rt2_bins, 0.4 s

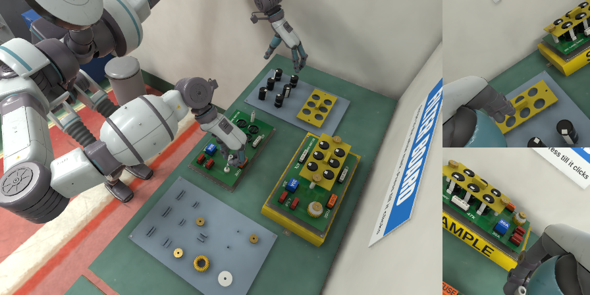R 788 -31 969, 1 -4 -100, 100 0 1, 0, tips 22 48 152, 34 66 154, 9 71 154. L 721 487 973, 0 -1 -100, -100 0 0, 119, tips 21 14 152, 30 -130 154, 6 -130 154. Base. Camera 1031 -477 1721, -31 50 -81, 84 54 2

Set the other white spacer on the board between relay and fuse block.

0 92 187 122 126 132 128 255 128 128 128 128 128 128 128 128 128 128 128 128 128 128 128 0 128 128 128 128 128 128 128 128 128 128 128 128
